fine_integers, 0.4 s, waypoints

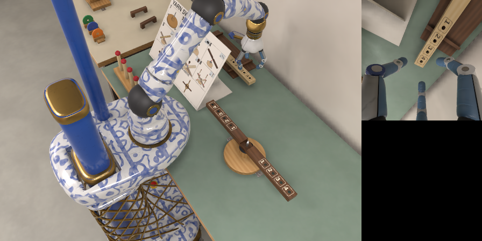R 581 80 122, 1 0 -100, 100 0 1, 69, tips 0 -42 147, 36 21 146, -36 21 146. Base. Camera -178 -639 1103, 29 51 -81, 85 -52 -2
58111,8027,12154,22124,22155,66,6855,0,-4239,14678,3650,2127,14620,-3648,2119,14641,0,0,0

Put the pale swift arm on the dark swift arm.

59521,22534,10711,22184,22212,3,6903,0,-4263,14682,3676,2151,14625,-3693,2167,14646,14,-4,0
